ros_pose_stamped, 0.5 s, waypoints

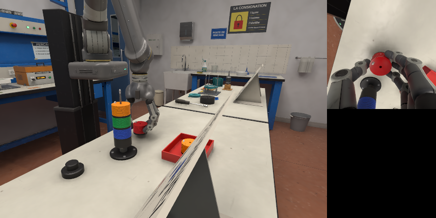R 367 -233 921, 0 0 -100, 98 17 0, 57, tips 0 -42 176, 30 17 179, 0 39 178, -30 22 178. Base. Camera 589 -864 1191, -19 94 -29, 98 20 1
pose: {position: {x: 0.3675, y: -0.2329, z: 0.9215}, orientation: {x: 0.643, y: 0.766, z: -0.002, w: 0.000}}
gripper: {position: 0.0571}
thumb: {thumb_x: 0.0000, thumb_y: -0.0417, thumb_z: 0.1764}
index: {index_x: 0.0303, index_y: 0.0168, index_z: 0.1791}
middle: {middle_x: 0.0000, middle_y: 0.0387, middle_z: 0.1779}
ring: {ring_x: -0.0303, ring_y: 0.0218, ring_z: 0.1784}
base: {forward: 0.0000, left: 0.0000, turn_left: 0.000}

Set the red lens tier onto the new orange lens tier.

pose: {position: {x: 0.3658, y: -0.2469, z: 1.0331}, orientation: {x: 0.643, y: 0.766, z: -0.002, w: 0.000}}
gripper: {position: 0.0555}
thumb: {thumb_x: 0.0000, thumb_y: -0.0394, thumb_z: 0.1754}
index: {index_x: 0.0303, index_y: 0.0092, index_z: 0.1781}
middle: {middle_x: 0.0000, middle_y: 0.0376, middle_z: 0.1779}
ring: {ring_x: -0.0303, ring_y: 0.0199, ring_z: 0.1774}
